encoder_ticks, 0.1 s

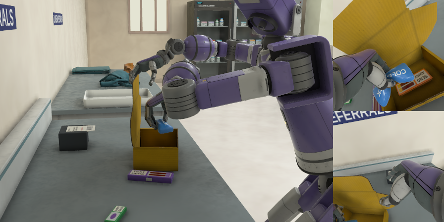R joints 121 75 -89 105 99 -39 46, 563 -241 1069, 9 66 -74, 99 -10 4, 59, tips 15 10 125, 21 84 126, 4 84 125, -13 84 121. L joints 104 14 -83 111 41 -104 94, 476 -54 945, 0 0 -100, -100 -9 0, 11, tips 17 -28 125, 21 -53 126, 4 -54 125, -13 -51 123. Torso joints 412. Base. Camera 305 1235 1311, 10 -97 -24, -99 -11 0
3427,2906,1030,3242,3174,1607,2571,59,15,10,125,21,84,126,4,84,125,-13,84,121,3229,2203,1108,3312,2519,869,3112,11,17,-28,125,21,-53,126,4,-54,125,-13,-51,123,412,0,0,2048

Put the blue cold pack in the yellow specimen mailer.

3427,2906,1030,3242,3174,1607,2572,59,15,10,124,21,83,126,4,83,125,-13,85,121,3226,2139,1095,3233,2503,891,3111,0,15,-36,123,21,-49,125,5,-52,125,-13,-47,122,412,0,0,2048
